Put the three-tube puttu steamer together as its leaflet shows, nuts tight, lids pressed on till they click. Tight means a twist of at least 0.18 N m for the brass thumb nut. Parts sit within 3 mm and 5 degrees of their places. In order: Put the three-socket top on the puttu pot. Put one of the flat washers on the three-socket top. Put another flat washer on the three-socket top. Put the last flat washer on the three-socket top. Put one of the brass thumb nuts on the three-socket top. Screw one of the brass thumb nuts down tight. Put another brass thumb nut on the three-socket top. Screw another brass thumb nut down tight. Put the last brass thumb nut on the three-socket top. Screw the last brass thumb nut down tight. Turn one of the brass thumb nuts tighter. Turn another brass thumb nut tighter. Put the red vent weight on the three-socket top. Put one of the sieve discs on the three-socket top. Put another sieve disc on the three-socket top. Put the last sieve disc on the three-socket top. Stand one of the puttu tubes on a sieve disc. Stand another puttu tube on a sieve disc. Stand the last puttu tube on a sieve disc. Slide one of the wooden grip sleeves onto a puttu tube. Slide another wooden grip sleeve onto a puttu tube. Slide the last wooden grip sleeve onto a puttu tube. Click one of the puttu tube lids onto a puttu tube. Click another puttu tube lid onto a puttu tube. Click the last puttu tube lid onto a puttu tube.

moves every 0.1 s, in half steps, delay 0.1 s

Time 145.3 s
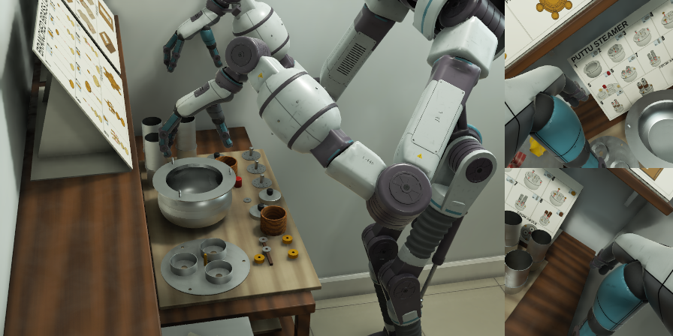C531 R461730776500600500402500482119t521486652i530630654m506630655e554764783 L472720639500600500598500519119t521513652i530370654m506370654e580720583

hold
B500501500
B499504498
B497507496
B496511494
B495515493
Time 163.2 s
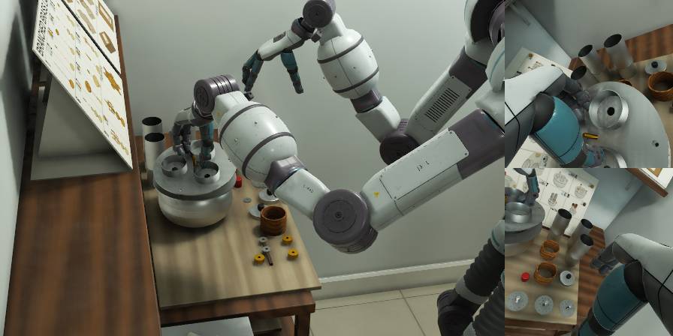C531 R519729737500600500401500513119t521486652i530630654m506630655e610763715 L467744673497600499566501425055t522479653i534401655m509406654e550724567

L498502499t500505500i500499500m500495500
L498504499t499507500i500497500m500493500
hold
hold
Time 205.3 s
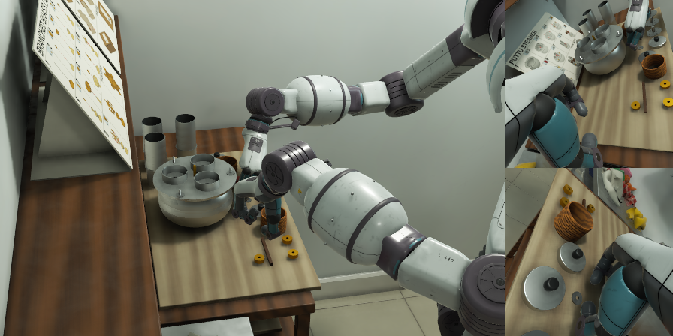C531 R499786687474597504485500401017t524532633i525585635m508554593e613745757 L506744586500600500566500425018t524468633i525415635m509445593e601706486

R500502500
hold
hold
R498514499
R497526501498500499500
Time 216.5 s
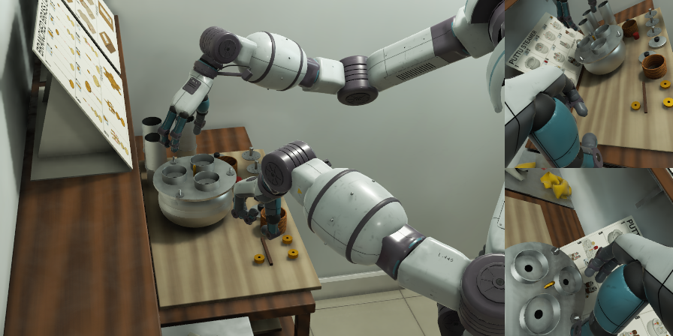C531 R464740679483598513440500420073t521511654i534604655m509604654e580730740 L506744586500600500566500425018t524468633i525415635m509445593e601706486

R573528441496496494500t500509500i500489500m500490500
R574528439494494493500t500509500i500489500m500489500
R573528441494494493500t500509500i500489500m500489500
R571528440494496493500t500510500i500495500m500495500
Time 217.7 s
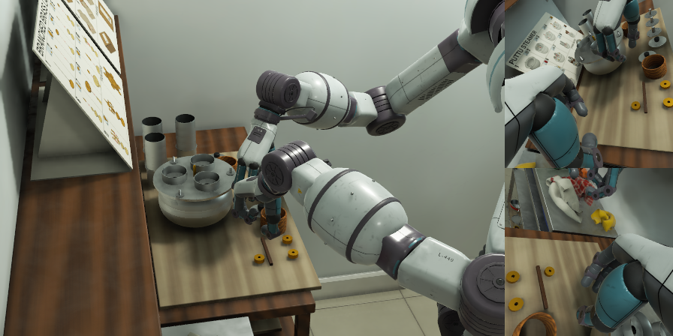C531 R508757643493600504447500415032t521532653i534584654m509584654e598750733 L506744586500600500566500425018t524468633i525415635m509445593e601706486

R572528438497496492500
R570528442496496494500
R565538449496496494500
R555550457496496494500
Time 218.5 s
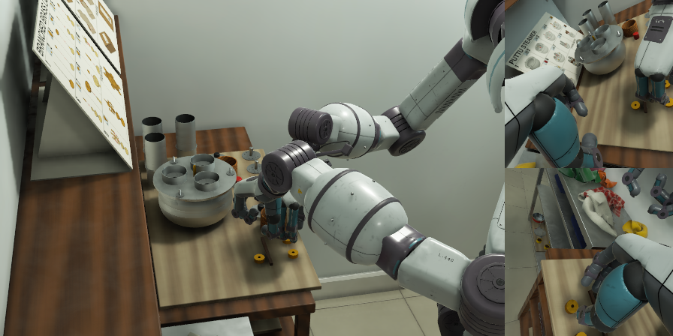C531 R529775625500600500451500413032t521532653i534584655m510585654e610760727 L506744586500600500566500425018t524468633i525415635m509445593e601706486

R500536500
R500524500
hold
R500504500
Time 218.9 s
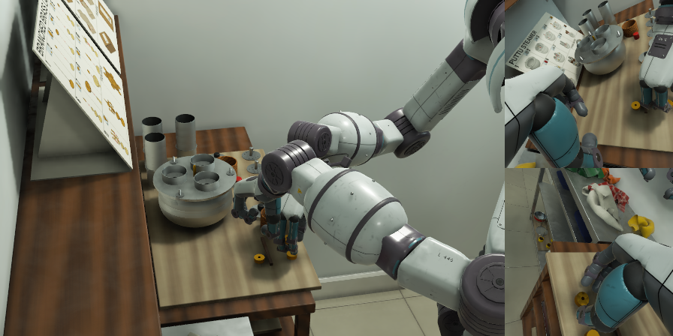C531 R529781625500600500451500413032t521532653i534584655m510585654e613761727 L506744586500600500566500425018t524468633i525415635m509445593e601706486

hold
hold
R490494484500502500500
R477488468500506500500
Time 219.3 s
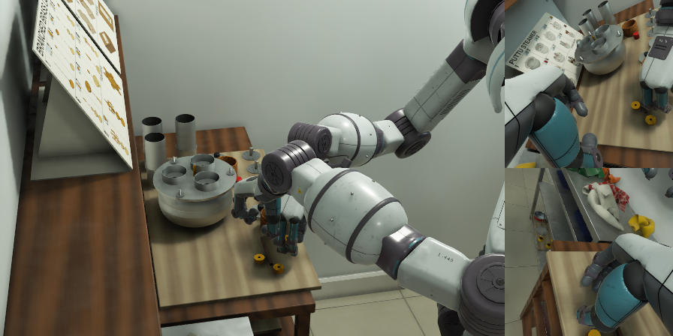C531 R529781625500600500451500413032t521532653i534584655m510585654e612761726 L506744586500600500566500425018t524468633i525415635m509445593e601706486

R467484452502508501500
R465486447502508501500
R468494450500508500500e464490464
R476504461500506500500e465482486
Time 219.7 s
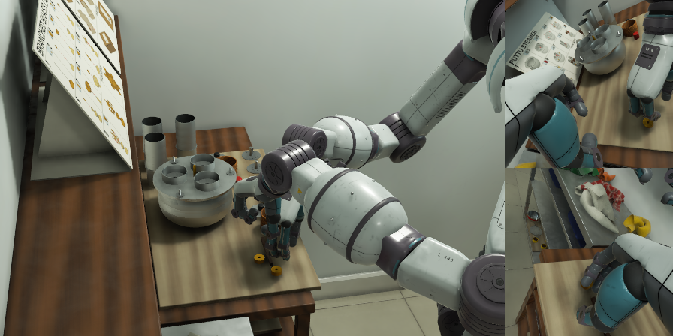C531 R522778615500600500447500415032t521532653i534584655m510585654e605760717 L506744586500600500566500425018t524468633i525415635m509445593e601706486

R486514478499504502500e478486501
R494516493
R500514500
R500504500
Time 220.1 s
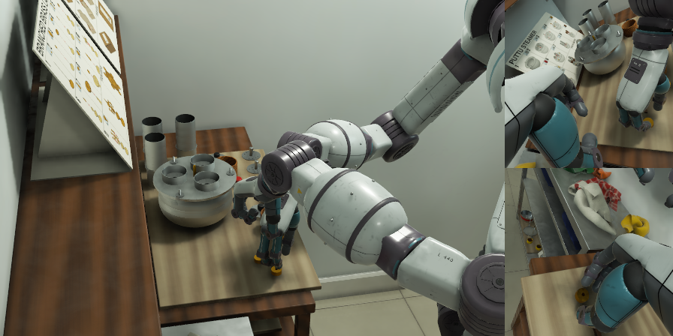C531 R520781612500600500445500417032t521532653i534584655m510585654e602759717 L506744586500600500566500425018t524468633i525415635m509445593e601706487

hold
hold
hold
R494492489500510500500
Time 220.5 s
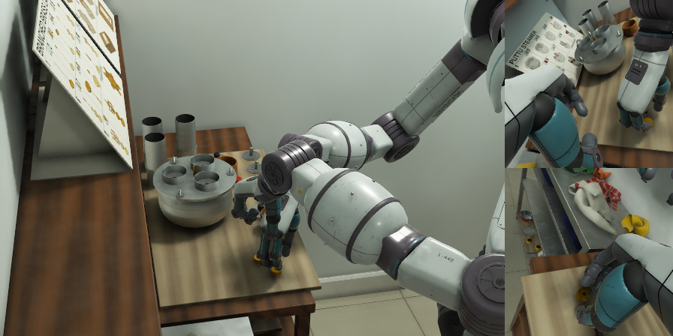C531 R520781611500600500445500417032t521532653i534584655m510585654e602759717 L506744586500600500566500425018t524468633i525415635m509445593e601706486

R489486480500518500500
R491494481500516500500
R497510492
R501514498
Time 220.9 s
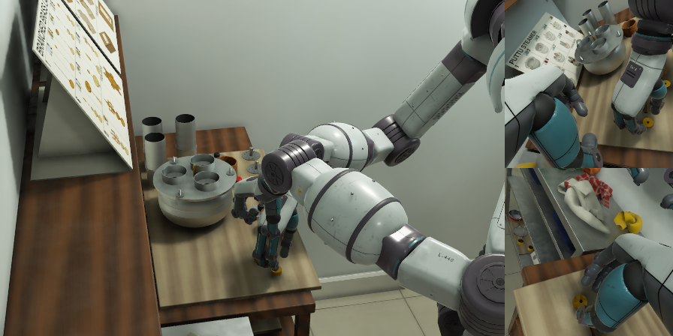C531 R518781608500600500437500422032t521532653i534584655m510585654e602760713 L506744586500600500566500425018t524468633i525415635m509445593e601706486

hold
R499500502
hold
hold
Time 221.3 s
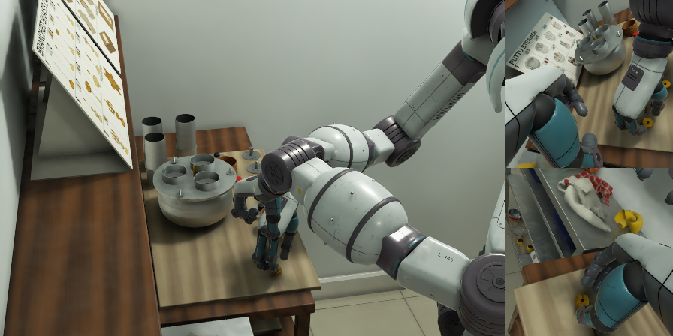C531 R518781609500600500437500422032t521532653i534584655m510585654e603760713 L506744586500600500566500425018t524468633i525415635m509445593e601706486

R500512500
R500526500
R500532500
R500524500502500501500
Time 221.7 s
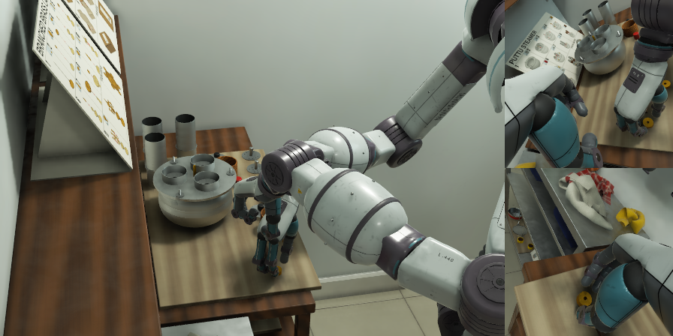C531 R518786608500600500437500422032t521532653i534584655m510585654e604761713 L506744586500600500566500425018t524468633i525415635m509445593e601706486

R500514500
hold
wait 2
Rt500503500i500497500m499497500
Rt500505500i500495500m499495500
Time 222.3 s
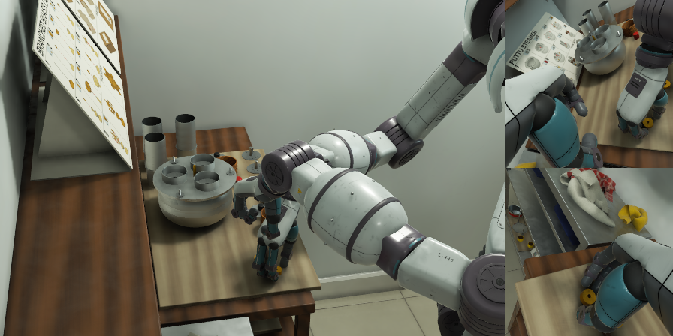C531 R518787609500600501437500422032t521532653i534584654m510584654e604761713 L506744586500600500566500425018t524468633i525415635m509445593e601706486

Rm500495500
Rt500504500i500495500m500495500
Rt500504500i500495500m500495500
Rt500504500i500495500m500495500
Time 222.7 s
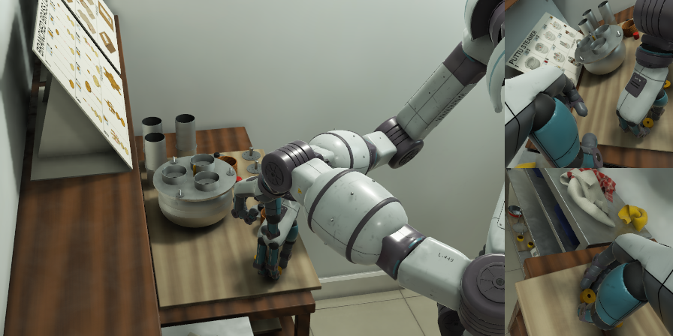C531 R518787609500600501437500422021t522537653i534578655m509578654e604761713 L506744586500600500566500425018t524468633i525415635m509445593e601706486

Rt500499500i500498500m500501500
Rt500504499m500499499
Rt500508498i499498499m500497498
Rt501509498i499497499
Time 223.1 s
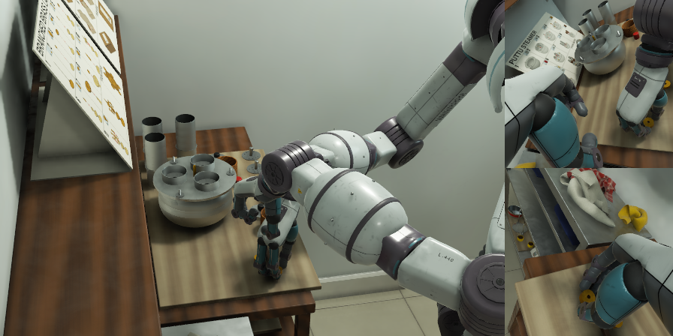C531 R518787608500600501437500422019t521537653i534576655m509577654e604761713 L506744586500600500566500425018t524468633i525415635m509445593e601706486

R501494498t501506498i499498499
R506482496t501506498i500497499m500496499
R518478489500504500500
R536486479500508500500
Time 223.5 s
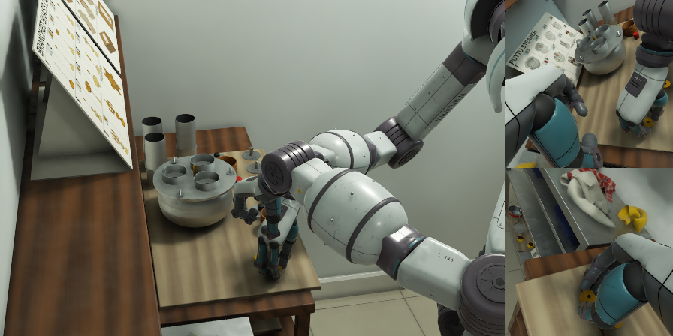C531 R519785608500600501437500422018t522538653i534576655m509577654e604761712 L506744586500600500566500425018t524468633i525415635m509445593e601706486

R548500471500510500500
R547510473500510500500
R536514479500508500500t500508499i499496499
R523516488t500509498m499495498
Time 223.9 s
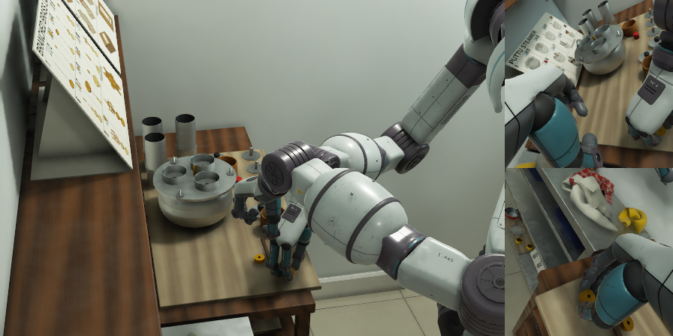C531 R528785603500600500432500427018t522538653i534576654m509577654e611765709 L506744586500600500566500425018t524468633i525415635m509445593e601706486

R509512495500502500500
hold
R501502498t501508498
hold
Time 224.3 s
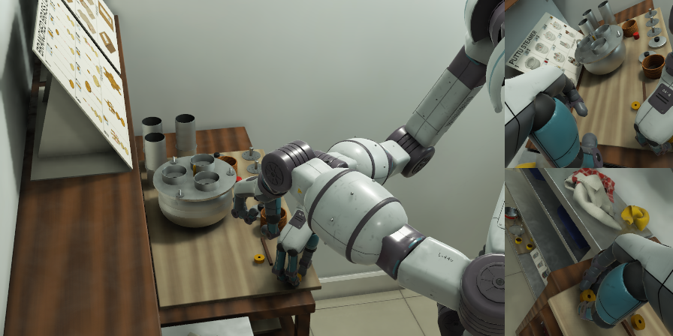C531 R530787602500600500431500428017t521539653i534576655m509577654e612766709 L506744586500600500566500425018t524468633i525415635m509445593e601706486

hold
Rt501506499m500496499
Rt500502500i500499500m500499500
Rt500499500i500501500m500501500
hold
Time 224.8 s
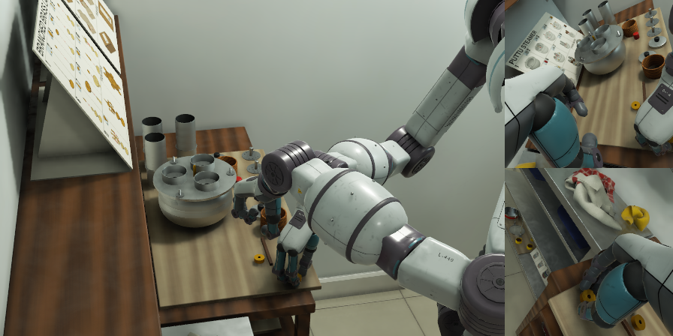C531 R530787602500600500431500428018t521538653i534576655m509577655e612766708 L506744586500600500566500425018t524468633i525415635m509445593e601706486

Rt500499500i500501500m500501500
Ri500501500m500501500
Rt500497500i500504500m500503500
Rt500493500i500507500m500506500
R500502500t500492500
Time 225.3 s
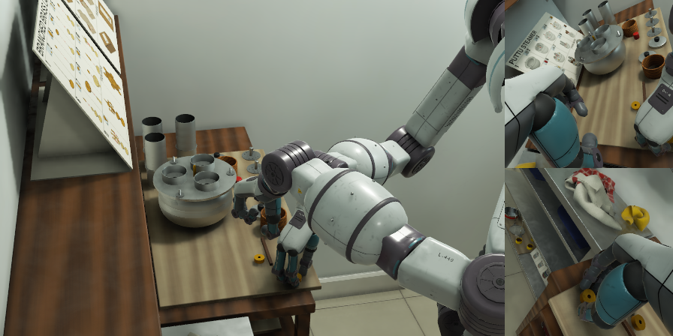C531 R530787602500600500431500428023t521536653i534579655m509580655e612766708 L506744586500600500566500425018t524468633i525415635m509445593e601706486

Rt501493500
R500498500i500502500
R499484502i500502500
R496468505t500502500
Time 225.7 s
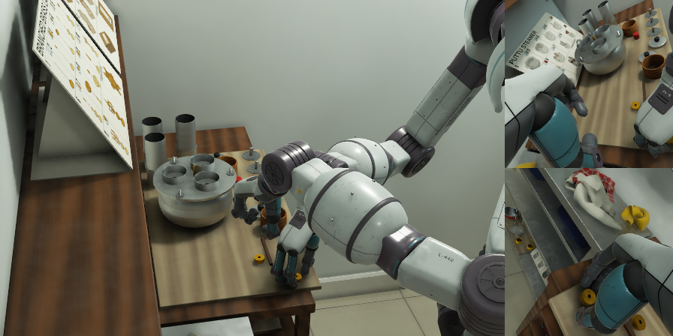C531 R530787602500600500431500428036t522528653i534584655m509584655e612765708 L506744586500600500566500425018t524468633i525415635m509445593e601706486

R482460516500492500500t500503500
R469464530500484500500i500499500
R458482538500480500500
R460502539501480498500
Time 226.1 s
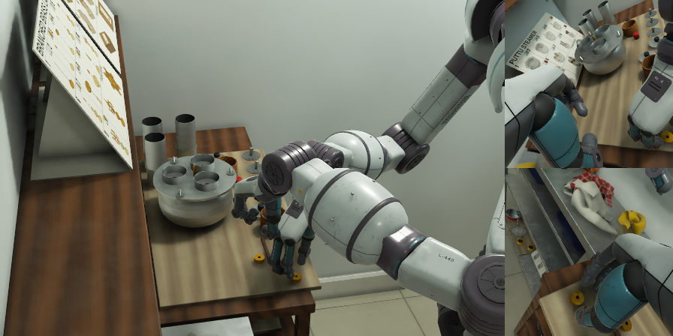C531 R526780606499600500436500423033t522531653i534584655m509584655e605761713 L506743586500600500566500425018t524468633i525415635m509445593e601706486

R468510532501484498500
R477504520498490499500
R491504509
R498502504500498500500
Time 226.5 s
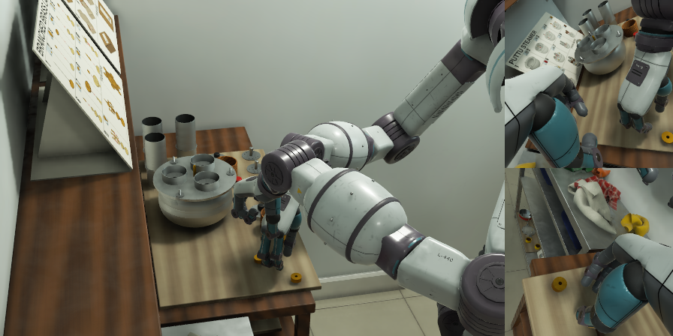C531 R520781611500600500444500417033t522531653i534584655m509584655e602759717 L506744586500600500566500425018t524468633i525415635m509445593e601706486

hold
hold
hold
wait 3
R503500499497500501500
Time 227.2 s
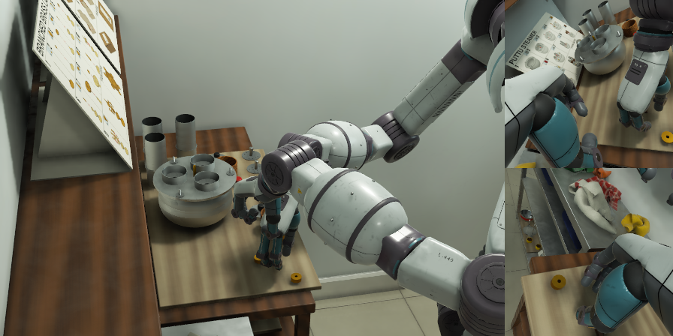C531 R520781612500600500444501417033t522531653i534584655m509584655e602759717 L506744586500600500566500425018t524468633i525415635m509445593e601706486

hold
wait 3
R500500500
R499498502
R499498502501500498500
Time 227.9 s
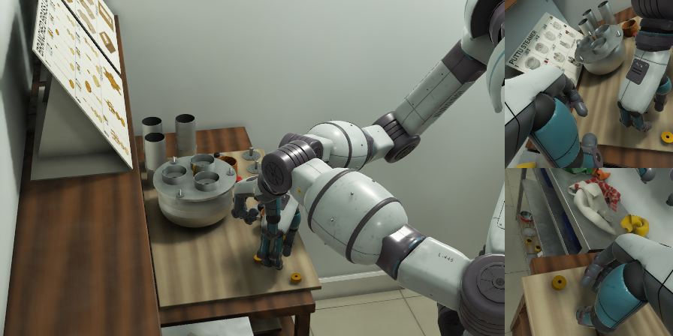C531 R520781611500600499444499417033t522531653i534584655m509584655e603759717 L506744586500600500566500425018t524468633i525415635m509445593e601706486

hold
hold
R499502497
R499502497502500501500
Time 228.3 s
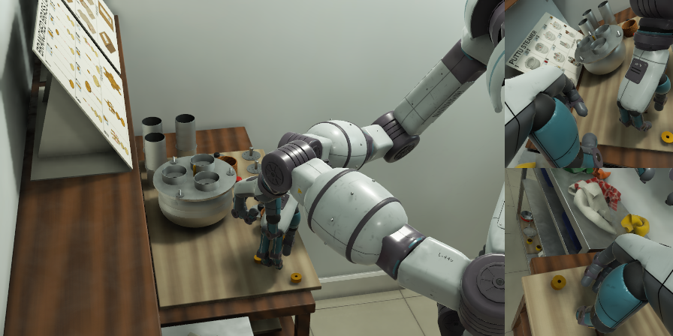C531 R520781612501600500444500417033t522531653i534584655m509584655e602759717 L506744586500600500566500425018t524468633i525415635m509445593e601706486

hold
hold
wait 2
R499500502
hold
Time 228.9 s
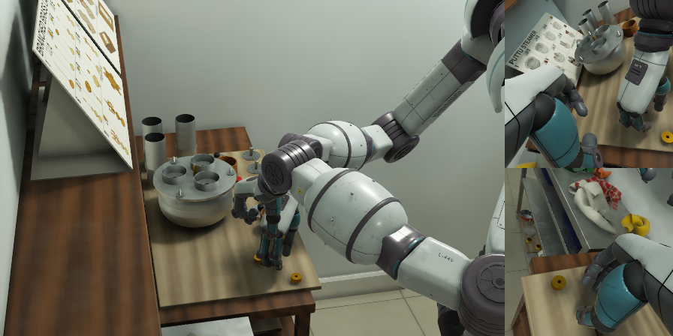C531 R520781611500600500444500417033t522531653i534584655m509584655e602759717 L506744586500600500566500425018t524468633i525415635m509445593e601706486

hold
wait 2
R502498501497500501500
hold
hold
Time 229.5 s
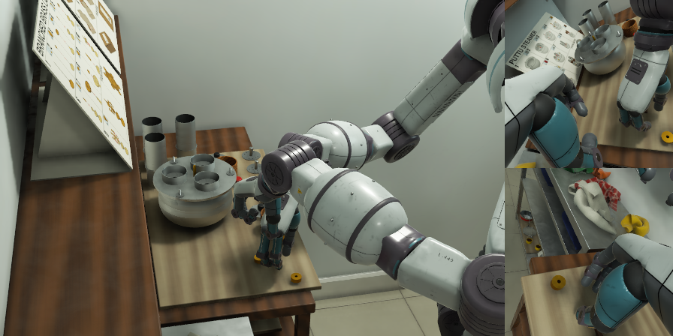C531 R520781612500600499444499417033t522531653i534584655m509584655e603759717 L506744586500600500566500425018t524468633i525415635m509445593e601706486

hold
R504496520500498500500
R509492544500496500500
R513488568500494500500
R516488580501492498500
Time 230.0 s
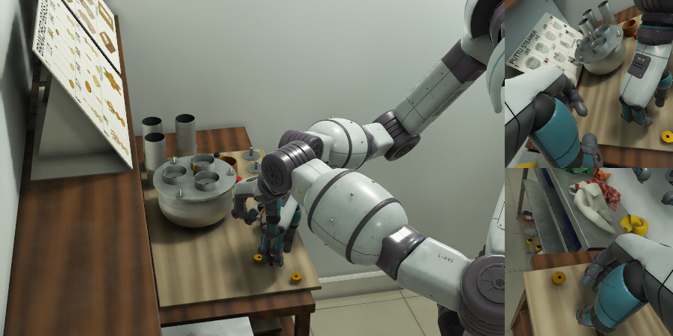C531 R521780617499600500446499416033t522531653i534584655m509584655e605758724 L506744586500600500566500425018t524468633i525415635m509445593e601706486

R517488587501492498500
R518490585501492498500
R514500575501494498500
R511508558501496498500
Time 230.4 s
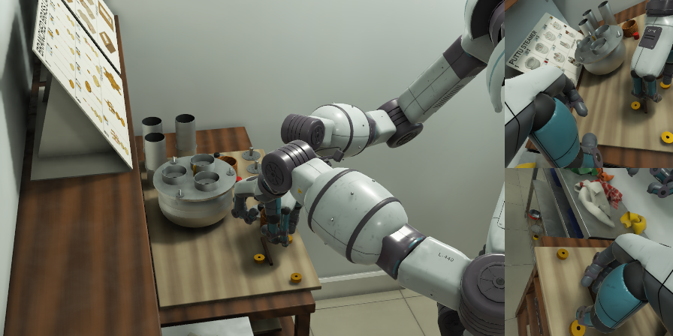C531 R525778634500600500450500413033t522531653i534584655m509584655e610755738 L506744586500600500566500425018t524468633i525415635m509445593e601706486

R507518534
R502520514
hold
R500506500
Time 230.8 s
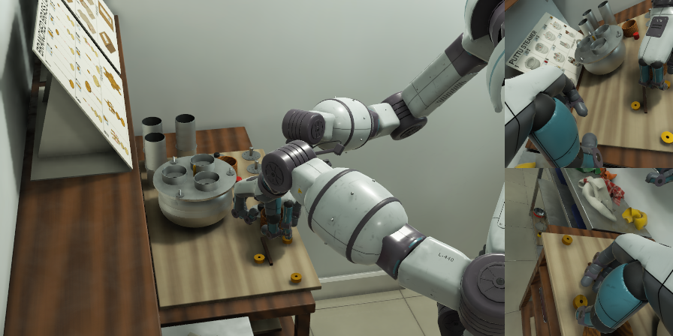C531 R526781640500600500451500413033t522531653i534584655m509584655e613755741 L506744586500600500566500425018t524468633i525415635m509445593e601706486

hold
hold
R500514500500498500500
R498526499
R500534500
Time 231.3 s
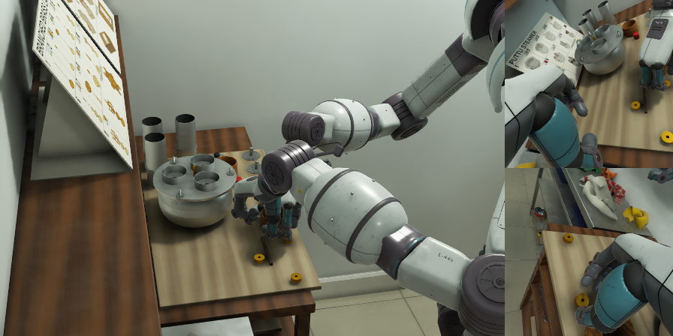C531 R526783640500600500452500412033t522531653i534584655m509584655e613755741 L506743586500600500566500425018t524468633i525415635m509445593e601706486

R498526499
R500516500
hold
hold
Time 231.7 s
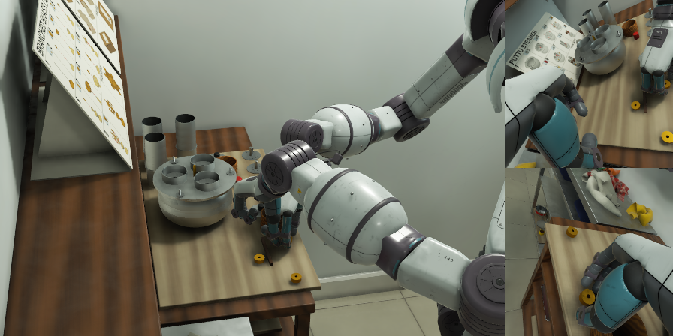C531 R526787640500600500452500412033t522531653i534584655m509584655e614756741 L506744586500600500566500425018t524468633i525415635m509445593e601706486

hold
Rt499503500i500497500m500496500
Rt499504500i500495500m500495500
Rt500504500i500495500m500495500
Rt500504500i500495500m500495500
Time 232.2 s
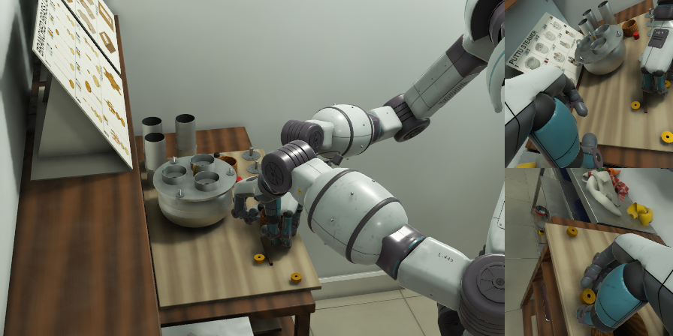C531 R526787640500600500452500412026t521534653i534580655m509580655e614756741 L506744586500600500566500425018t524468633i525415635m509445593e601706486

Rt500504500i500495500m500495500
Rt500504500i500495500m500495500
Rt500499500i500499500m500494500
R500502500t500503499i500499499m500499499
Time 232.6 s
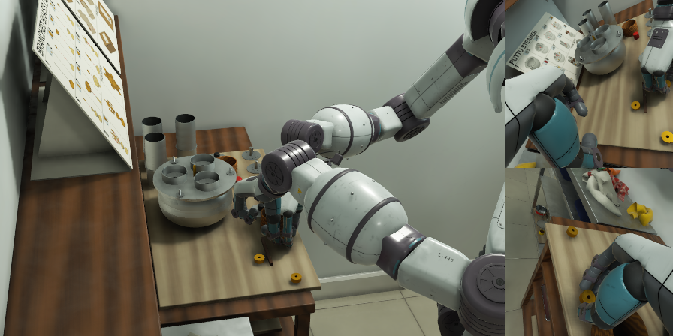C531 R526787640500600500452500412019t521536654i534576655m509575655e614756741 L506744586500600500566500425018t524468633i525415635m509445593e601706486

Rt500508498i499498499m500499498
Rt501510498i499497499m500499498
R500492500i499496499m500497499
R500478500t501509498m500496499
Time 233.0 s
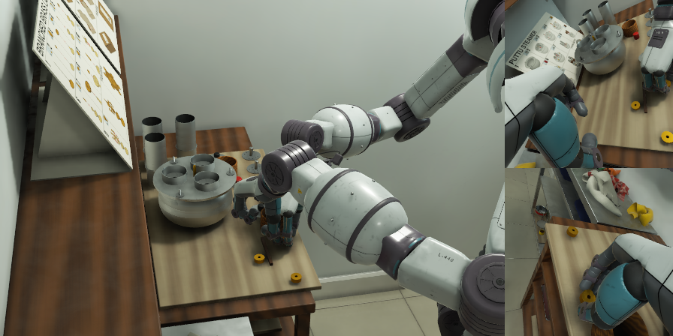C531 R526787640500600500452500412018t522538653i533576654m509576654e614756741 L506744586500600500566500425018t524468633i525415635m509445593e601706486

R498456499
R498436499m500496498
R495418502t500508498
R490406507
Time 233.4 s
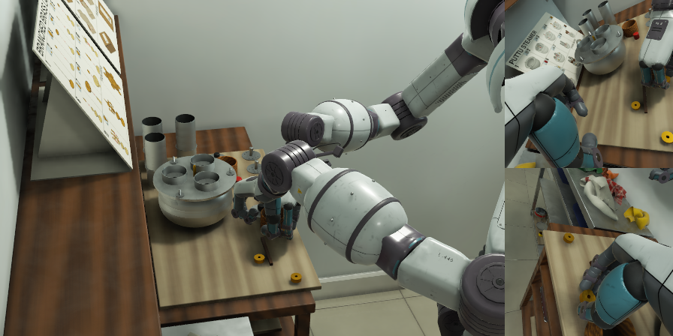C531 R526778640500600500452500412017t522538653i533576655m509575654e610753742 L506743586500600500566500425018t524468633i525415635m509445593e601706486

R477400516500498500500
R462402526
R440416539500498500500
R425436549501496498500
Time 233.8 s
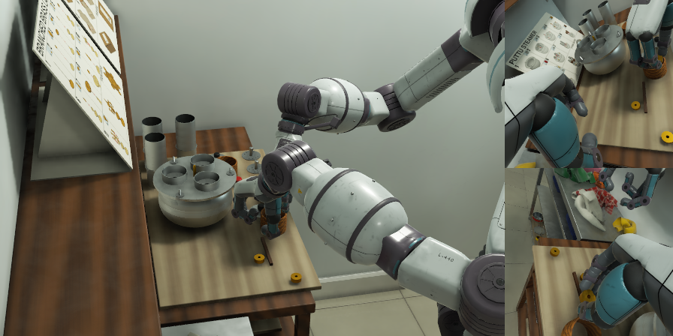C531 R520758644499600500453500412017t522538653i533576655m509575654e600746744 L506744586500600500566500425018t524468633i525415635m509445593e601706486

R414456558
R408470561500496500500
R406480562e462468502
R405482564e461466498
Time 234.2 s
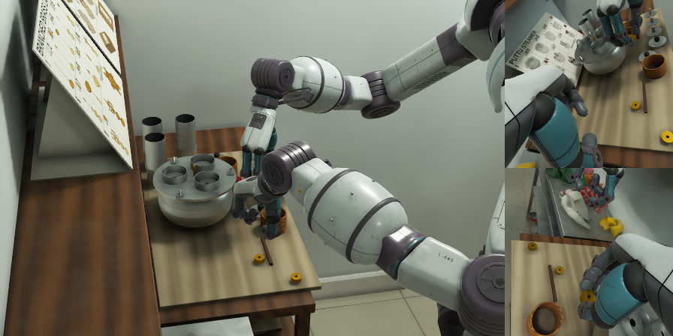C531 R503750655500600500455500410017t522538653i533576655m509575654e591738746 L506744586500600500566500425018t524468633i525415635m509445593e601706486

R406484562500498500500e460464497
R406480562
R406484562502496501500
R405482564
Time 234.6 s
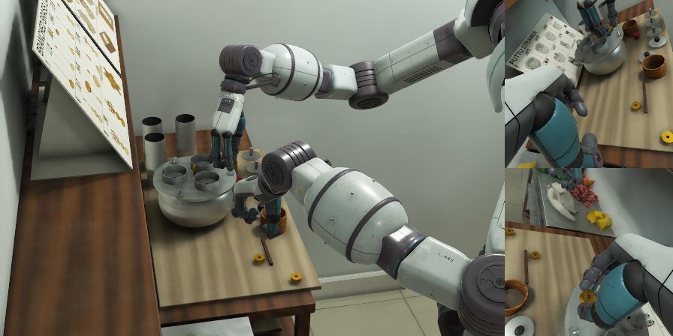C531 R484746668501600500457500410017t522538653i533576655m509575654e582730744 L506744586500600500566500425018t524468633i525415635m509445593e601706486

R405482564501498503500
R407486563499498502500
R409494560
R414506558501498503500
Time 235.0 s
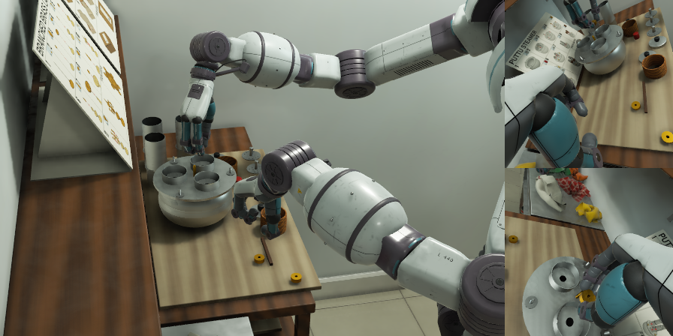C531 R465743681501600499459500409017t522538653i533576655m509575654e572719741 L506744586500600500566500425018t524468633i525415635m509445593e601706487

R430524547
R450538532
R472542518
R489536506
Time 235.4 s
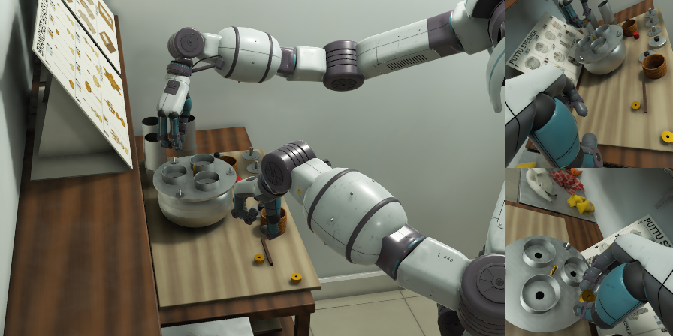C531 R452748690501600499460500408017t522538653i533576655m509575654e566715737 L506744586500600500566500425018t524468633i525415635m509445593e601706487

R498524504
hold
R500502500
hold
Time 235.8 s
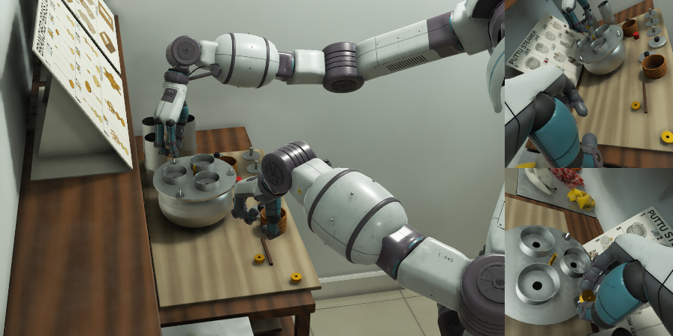C531 R452752691500600500460500408017t522538653i533576655m509575654e566715736 L506743586500600500566500425018t524468633i525415635m509445593e601706486

hold
hold
hold
R500506500497498497500
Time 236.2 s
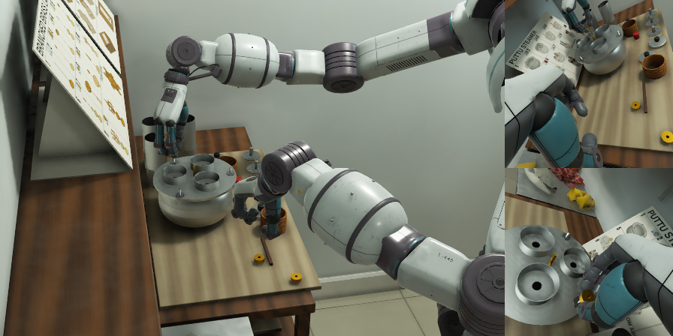C531 R452752690500600500460500409017t522538653i533576655m509575654e566716736 L506744586500600500566500425018t524468633i525415635m509445593e601706486

R499512497496498494500
R499514497
R499512497
hold
